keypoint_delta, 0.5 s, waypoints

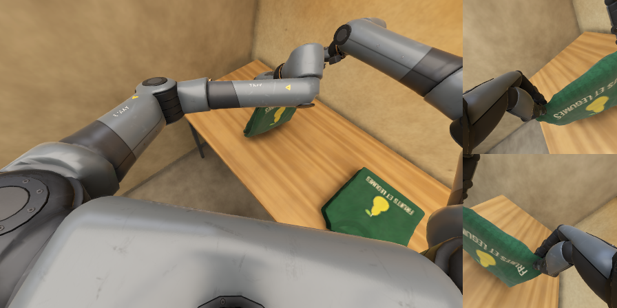R 292 414 572, -2 100 2, -58 -3 81, 2, tips 16 35 124, 24 53 126, 6 54 125, -13 50 122. L 125 414 456, -2 100 2, 59 3 -81, 0, tips 15 -37 124, 24 -51 125, 6 -52 125, -13 -47 121. Base. Head 9 62. Camera 737, 0 88 47, 100 0 0

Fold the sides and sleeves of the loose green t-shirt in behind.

R500451500497500503503501496t507542478i498472486m500488493r500498499 L501451500t507459477i498526486m500513493r500500500 B500500500
